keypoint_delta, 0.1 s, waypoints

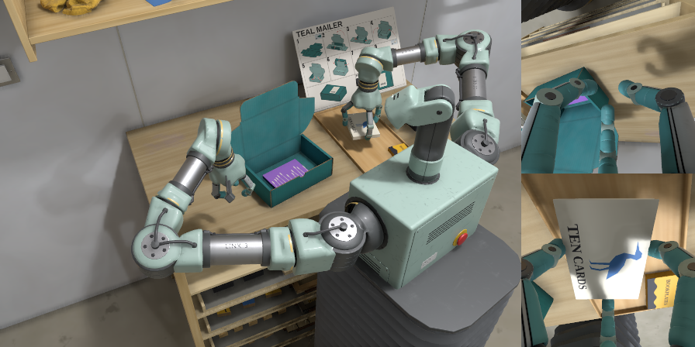R 287 986 1268, 0 100 0, 92 0 -40, 97, tips 0 -60 147, 48 28 147, -47 27 147. L -112 886 891, 11 96 26, -79 24 -57, 31, tips 0 23 147, 20 -12 147, -20 -12 147. Base. Camera 1061, -4 68 73, 100 5 0

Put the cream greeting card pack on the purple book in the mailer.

R495483496515501495487500507t500515499i482486498m517490498 L500500499497501498504498504t500501500i500500500m500500500 B500500500
